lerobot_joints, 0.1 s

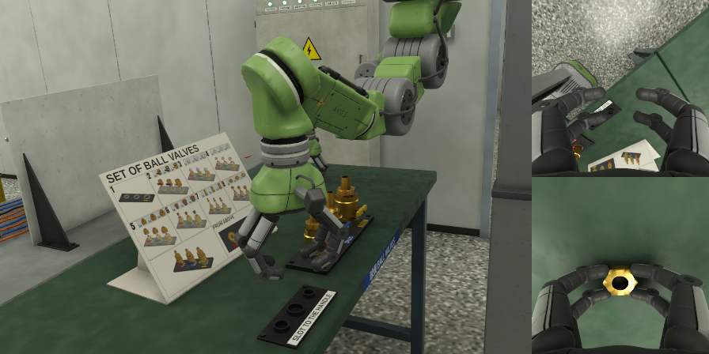R joints 18 28 17 30 154 89 -47, 563 -352 3, 0 0 -100, -100 -5 0, 26, tips 18 -21 131, 18 20 131, -18 21 131, -18 -21 131. L joints 83 -4 62 54 120 148 -96, 134 641 221, 0 0 -100, 67 74 0, 37, tips 19 27 130, 18 -26 131, -18 -26 130, -18 26 131. Torso joints 847. Base. Camera -140 1168 532, 48 -83 -29, -87 -48 -8
{"right_j1.pos": 17.8, "right_j2.pos": 27.6, "right_j3.pos": 16.8, "right_j4.pos": 30.3, "right_j5.pos": 153.8, "right_j6.pos": 89.0, "right_j7.pos": -46.9, "right_grip.pos": 20, "right_thumb_x.pos": 18.1, "right_thumb_y.pos": -21.2, "right_thumb_z.pos": 130.9, "right_index_x.pos": 18.4, "right_index_y.pos": 20.4, "right_index_z.pos": 131.0, "right_middle_x.pos": -18.4, "right_middle_y.pos": 21.0, "right_middle_z.pos": 131.0, "right_ring_x.pos": -18.4, "right_ring_y.pos": -21.3, "right_ring_z.pos": 131.0, "left_j1.pos": 83.4, "left_j2.pos": -3.7, "left_j3.pos": 62.3, "left_j4.pos": 53.9, "left_j5.pos": 119.9, "left_j6.pos": 148.1, "left_j7.pos": -95.7, "left_grip.pos": 29, "left_thumb_x.pos": 18.7, "left_thumb_y.pos": 26.5, "left_thumb_z.pos": 130.4, "left_index_x.pos": 18.4, "left_index_y.pos": -26.4, "left_index_z.pos": 130.6, "left_middle_x.pos": -18.4, "left_middle_y.pos": -26.2, "left_middle_z.pos": 130.1, "left_ring_x.pos": -18.4, "left_ring_y.pos": 26.4, "left_ring_z.pos": 130.8, "t1.pos": 847.5, "forward.pos": 0.0, "left.pos": 0.0, "turn_left.pos": 0.0}

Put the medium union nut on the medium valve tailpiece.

{"right_j1.pos": 17.8, "right_j2.pos": 25.1, "right_j3.pos": 20.1, "right_j4.pos": 32.1, "right_j5.pos": 152.4, "right_j6.pos": 92.4, "right_j7.pos": -48.7, "right_grip.pos": 8, "right_thumb_x.pos": 18.1, "right_thumb_y.pos": -17.2, "right_thumb_z.pos": 127.9, "right_index_x.pos": 18.4, "right_index_y.pos": 10.4, "right_index_z.pos": 126.0, "right_middle_x.pos": -18.4, "right_middle_y.pos": 10.0, "right_middle_z.pos": 126.0, "right_ring_x.pos": -18.4, "right_ring_y.pos": -11.3, "right_ring_z.pos": 126.0, "left_j1.pos": 83.4, "left_j2.pos": -3.6, "left_j3.pos": 62.3, "left_j4.pos": 53.9, "left_j5.pos": 120.0, "left_j6.pos": 148.0, "left_j7.pos": -95.7, "left_grip.pos": 29, "left_thumb_x.pos": 18.7, "left_thumb_y.pos": 25.7, "left_thumb_z.pos": 130.1, "left_index_x.pos": 18.4, "left_index_y.pos": -26.5, "left_index_z.pos": 130.6, "left_middle_x.pos": -18.4, "left_middle_y.pos": -26.3, "left_middle_z.pos": 130.0, "left_ring_x.pos": -18.4, "left_ring_y.pos": 26.1, "left_ring_z.pos": 130.7, "t1.pos": 847.5, "forward.pos": 0.1, "left.pos": -0.1, "turn_left.pos": 0.0}
